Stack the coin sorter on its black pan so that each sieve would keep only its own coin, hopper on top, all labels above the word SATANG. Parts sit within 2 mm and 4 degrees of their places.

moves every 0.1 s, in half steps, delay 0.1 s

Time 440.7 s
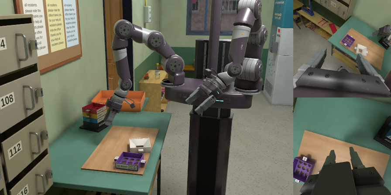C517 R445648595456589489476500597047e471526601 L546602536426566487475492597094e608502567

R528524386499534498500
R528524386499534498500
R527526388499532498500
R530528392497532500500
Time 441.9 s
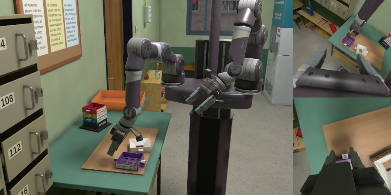C517 R457663548457590511525500597047e491542555 L546602536426566487476491597094e608502567

hold
hold
hold
R501498504
R502498506
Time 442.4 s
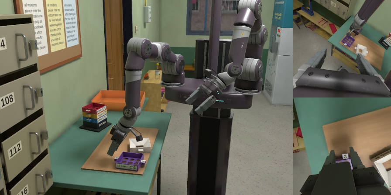C517 R457663548457590511525500597047e491542555 L546602536426566487476491597094e608502567

hold
hold
hold
R500506503
R501516504
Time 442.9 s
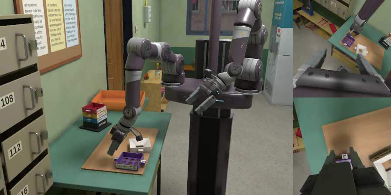C517 R457663548457590511525500597047e491542555 L546602536426566487476491597094e608502567

R502530506501500502500
R505538506
R505538504
R506530501
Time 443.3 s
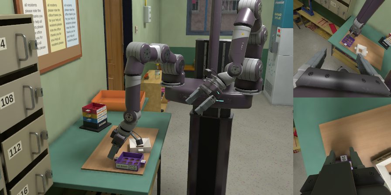C517 R457669549457590511525500597047e490548553 L546602536426566487476491597094e608502567

R506518501
R504510499
R503504500
hold
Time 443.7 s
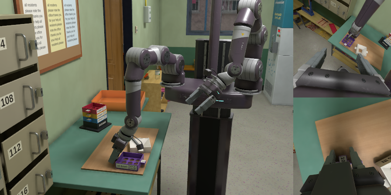C517 R458674549457589511525500597047e490552552 L546602536426566487476491597094e608502567

hold
R501498502500500500460
R501498502500500500460
R501498502500500500462
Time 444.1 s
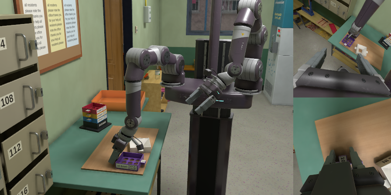C517 R458674549457589511525500597038e490553552 L546602536426566487476491597094e608502567

hold
R503496500
R503488500
R501478502
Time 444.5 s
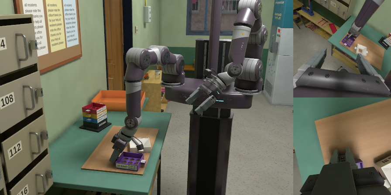C517 R458674549457589511525500597024e490553552 L546602536426566487476491597094e608502567

R501464502
R502452503
R502454503
R501464502
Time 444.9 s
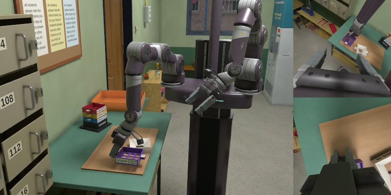C517 R458666549457590511525500597024e491546554 L546602536426566487476491597094e608502567

R501480502
hold
hold
hold
R498490511500496500500
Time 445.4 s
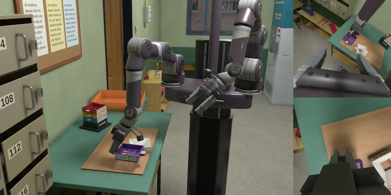C517 R458663549457589511525500597024e491542555 L546602536426566487476491597094e608502567

R490480524500490500500
R477472546500482497500
R465466568500474497500
R456462586502466499500
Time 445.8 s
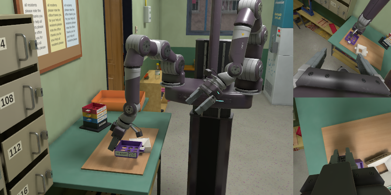C517 R455660554457590508518499598024e488538559 L546602536426566487476491597094e608502567

R451462595502460499500
R449462599503458498500
R450464601503458498500
R450466601504458499500
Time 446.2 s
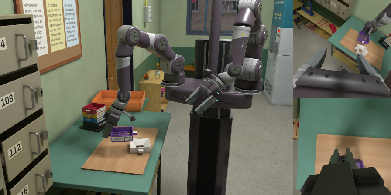C517 R445652573458591497490499599024e478530580 L546602536426566487476491597094e608502567

R449466599504458499500
R449466599504458499500
R449468599503460500500
R453472591503464500500
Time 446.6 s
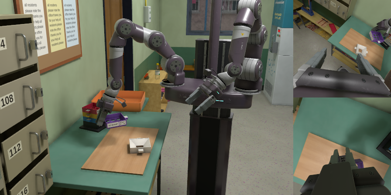C517 R434645593462591486460498592024e472524605 L546602536426566487476491597094e608502566

R458474582506466501500
R459476577506468501500
R459478577504468502500
R461480578504466502500
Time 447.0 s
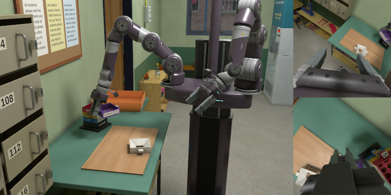C517 R424640611466592478438496579024e470522622 L546602536426566487476491597094e608502567

R458480582504464499500
R453480591504460499500
R459488589504462499500
R465496578506468501500
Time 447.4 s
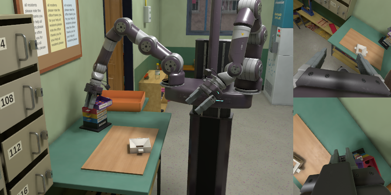C517 R415636629473592471420495559024e469525635 L546602536426566487476491597094e608502567

R476504552504478502500
R488508528503488500500
R497508510503494500500
hold
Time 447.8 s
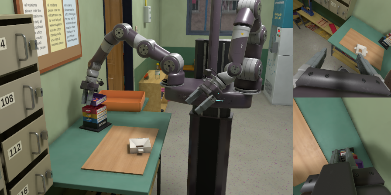C517 R409637642478592469411494545024e467532642 L546602536426566487476492597094e608502567

hold
R502498499
hold
R502502499
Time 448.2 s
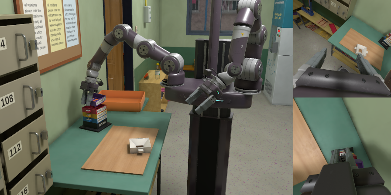C517 R409638642479593469410494544024e467533642 L546602536426566487476492597094e608502567

R502508499499502498500
R503512500
R503514500
R502516499
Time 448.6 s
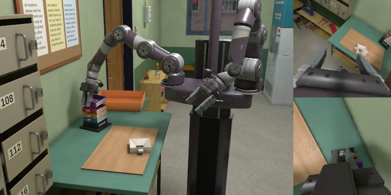C517 R409640642479593469411495544024e466535642 L546602536426566487476492597094e608502567

R502514499500500500500
R502510496
R505504494
R505500494496500498500
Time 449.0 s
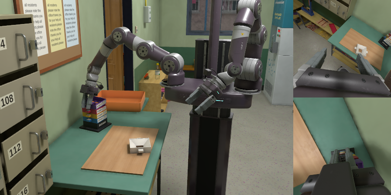C517 R409643642479593468411495544024e465537643 L546602536426566487476492597094e608502567

R503498498490500497500
R501500502488500497500
R502500503488500497500
R502500503
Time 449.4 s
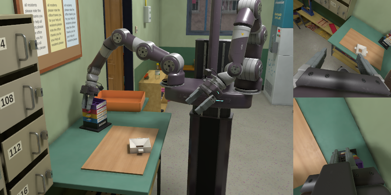C517 R409644641481591462410500545024e465539644 L546602536426566487476492597094e608502567

R501502502497500500500
hold
hold
hold
